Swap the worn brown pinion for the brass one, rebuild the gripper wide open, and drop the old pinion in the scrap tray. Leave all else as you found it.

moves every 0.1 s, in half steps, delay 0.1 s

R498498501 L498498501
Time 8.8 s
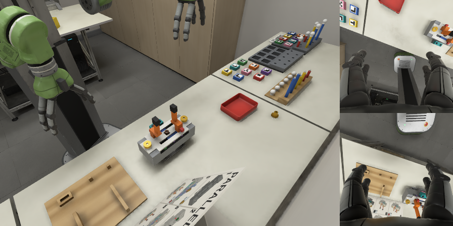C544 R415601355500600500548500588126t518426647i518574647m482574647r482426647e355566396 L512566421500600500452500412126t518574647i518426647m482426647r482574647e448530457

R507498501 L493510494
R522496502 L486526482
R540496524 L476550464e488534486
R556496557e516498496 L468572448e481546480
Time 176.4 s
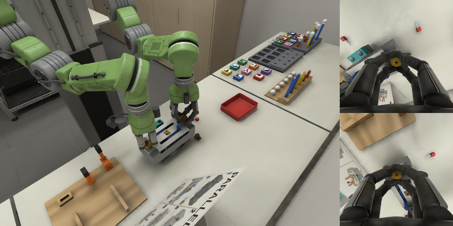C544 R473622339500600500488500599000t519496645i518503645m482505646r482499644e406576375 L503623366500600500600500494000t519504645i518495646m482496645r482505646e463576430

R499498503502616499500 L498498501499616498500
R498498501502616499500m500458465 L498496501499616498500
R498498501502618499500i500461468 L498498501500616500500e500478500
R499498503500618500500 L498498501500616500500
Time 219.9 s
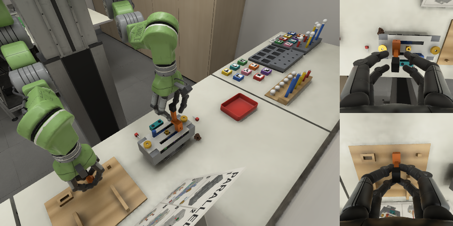C544 R432629314495600506575500566005t519490646i518511646m482506646r482496646e388581371 L492610362504600498425502434032t518524647i518476646m482476646r482524646e457566431

R501490502
R500478500
R500466500
R500458500
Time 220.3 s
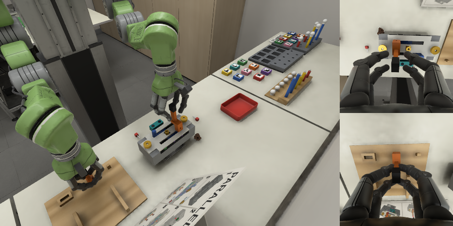C544 R432627314495600506575500566004t519491646i518510646m482506646r482496646e389579370 L492610362504600498425502434032t518524647i518476646m482476646r482524646e457566431

R515452509
R537450526499500498500
R561448542497500497500 L499488503
R577448555497500497500 L499468503
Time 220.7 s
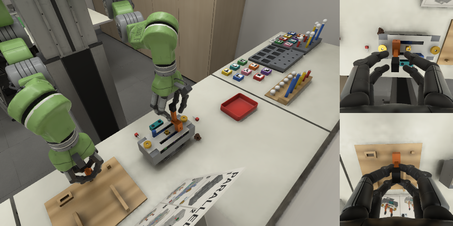C544 R437617317496600505575500566004t519491646i518510646m482506646r482496646e391574370 L492610362504600498425502434032t518524647i518476646m482476646r482524646e457566431

R586448562497500497500 L502444506
R590448565496500495500 L509424511
R590450565496500495500 L530434531501500502500
R591452564496500495500 L558466556502500506500e521480515
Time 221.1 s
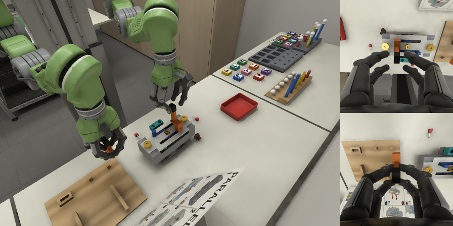C544 R455607329498600502575500566004t519491646i518510646m482506646r482496646e400569373 L494598363504600498425502434032t518524647i518476646m482476646r482524646e459558431

R594458560 L576500573e526502522
R597468555 L576520573502500506500
R587480548501500497500 L562534561503500503500
R570496538 L543544541
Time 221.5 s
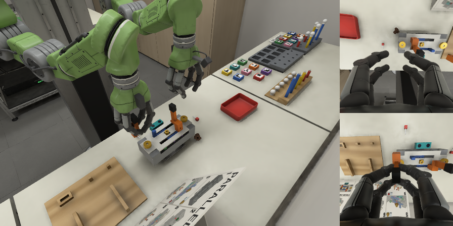C544 R474599340499600500575501566004t519491646i518510646m482506646r482496646e412564373 L508598377500600499425499434032t518524647i518476646m482476646r482524646e463559436

R542508524 L530558524
R516516508 L527578517
R498516501 L527594513
L528600506
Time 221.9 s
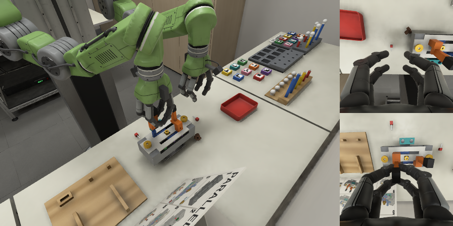C544 R483602344500600501575500566004t519491646i518510646m482506646r482496646e417566374 L516612382500600500425500434032t518524647i518476646m482476646r482524646e465568437

L524594501
L517580499
R498500501 L510560498
L502538499
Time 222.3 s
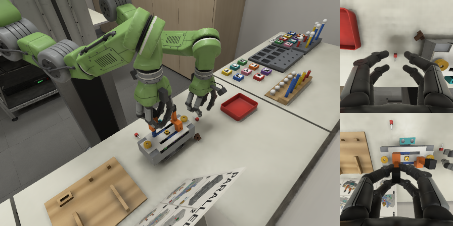C544 R483602344500600500575500566004t519491646i518510646m482506646r482496646e416567374 L520631382500600500425500434032t518524647i518476646m482476646r482524646e467575437

L498518501
L496506502
hold
hold
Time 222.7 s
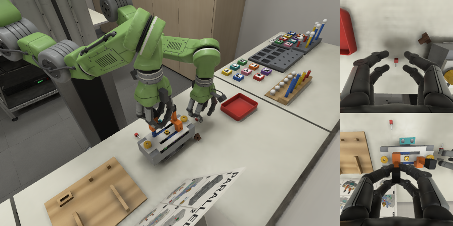C544 R483602344500600500575499566004t519491646i518510646m482506646r482496646e416567374 L521635382500600500425500434032t518524647i518476646m482476646r482524646e466576437

hold
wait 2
R496498500 L496498500
hold
hold
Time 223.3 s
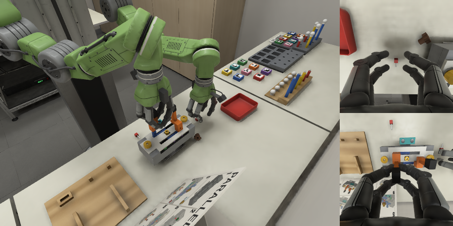C544 R482602344500600501575499566004t519491646i518510646m482506646r482496646e416567374 L521635382500600500425500434032t518524647i518476646m482476646r482524646e466576437

hold
R500504500498500501500 L500508500
R500508500497500503500 L500520500
R500512500 L501530502
